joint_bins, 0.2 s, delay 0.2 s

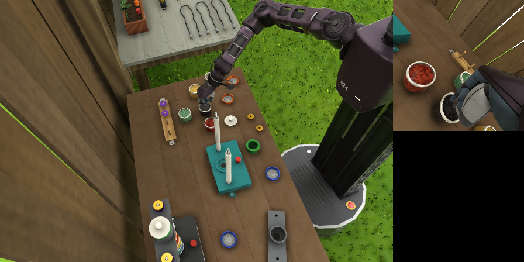R joints 49 74 -82 91 51 -26 39, 473 -388 77, 0 0 -100, 100 2 0, 0, tips 18 37 68, 15 38 104, 5 37 62, -8 34 55, -19 33 50. Torso joints 696. Base. Camera 741 380 1099, -14 -54 -83, -91 40 -10

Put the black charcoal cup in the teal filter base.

128 128 127 126 132 130 124 0 128 128 128 128 128 128 128 128 128 128 128 128 128 128 128 128 128 128 128
